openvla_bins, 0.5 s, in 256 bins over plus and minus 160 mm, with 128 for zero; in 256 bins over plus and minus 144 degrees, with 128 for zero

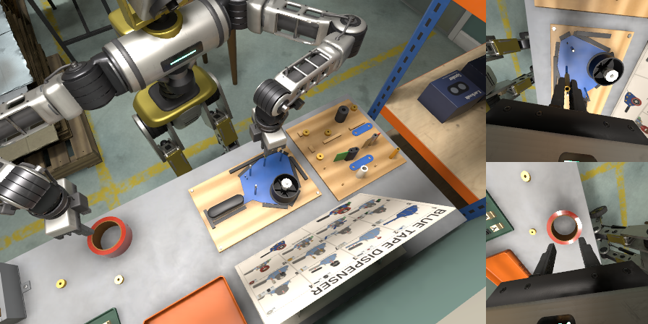R -371 140 679, 3 46 89, -36 -82 44, 44. L 64 -38 785, 2 46 89, 35 83 -44, 10. Base. Camera 1659, -3 -46 -89

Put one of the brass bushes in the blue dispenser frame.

128 128 128 128 128 128 102 128 130 132 128 128 128 16 128 128 128
